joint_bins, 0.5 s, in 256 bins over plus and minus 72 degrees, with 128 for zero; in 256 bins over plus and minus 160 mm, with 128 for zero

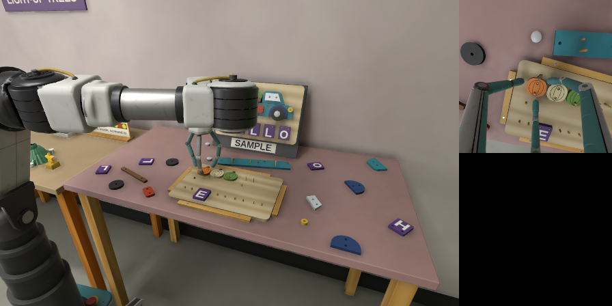R joints 97 85 -102 110 -93 81 -42, 418 -408 35, 1 0 -100, -39 -92 0, 58, tips 0 -35 199, 31 18 200, -30 18 199. Torso joints 298. Base. Camera -399 -701 546, 86 20 -47, 22 -97 -1

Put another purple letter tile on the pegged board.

134 111 128 135 131 133 89 87 128 128 128 128 128 128 128 128 128 128 128 128 128
